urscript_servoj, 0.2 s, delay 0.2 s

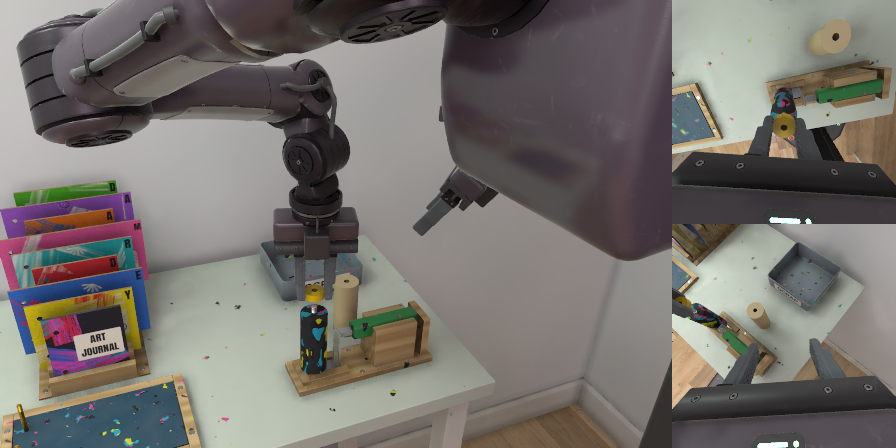R joints 39 62 -76 118 -29 -32 76, 439 -133 1015, 44 35 -83, 61 -79 0, 64. L joints 61 28 -91 92 -75 -26 128, 409 82 962, 0 0 -100, -40 -92 0, 27. Torso joints 945. Base. Camera -221 408 1458, 76 -43 -48, -48 -88 3
servoj([0.6872, 1.0883, -1.3221, 2.0582, -0.5080, -0.5586, 1.3243]) # right
rq_move(106) # right
servoj([1.0655, 0.4832, -1.5855, 1.6031, -1.3175, -0.4545, 2.2258]) # left
rq_move(193) # left
set_torso([0.945])
set_base([0.000, 0.000, 0.0000])

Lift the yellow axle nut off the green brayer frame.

servoj([1.2078, 0.4925, -1.6854, 1.6865, -1.3182, -0.3516, 2.3283]) # left
rq_move(255) # left
set_base([0.000, 0.000, 0.0002])
